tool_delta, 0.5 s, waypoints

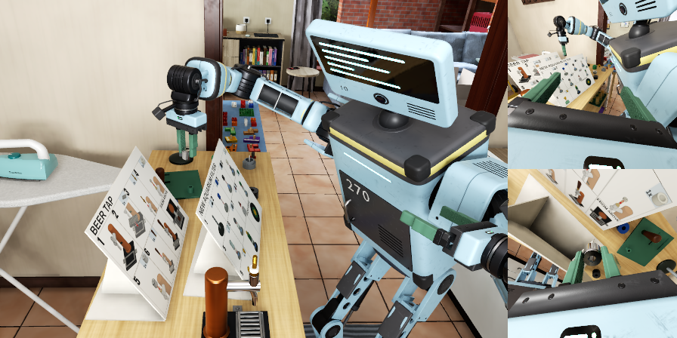R -169 499 1020, 0 100 1, -82 0 57, 31. L 341 407 598, -50 7 86, 85 21 48, 110. Base. Camera 783, 2 48 88, 100 -4 0

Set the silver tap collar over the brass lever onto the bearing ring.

R589337450500500450491 L500500500 B500500500
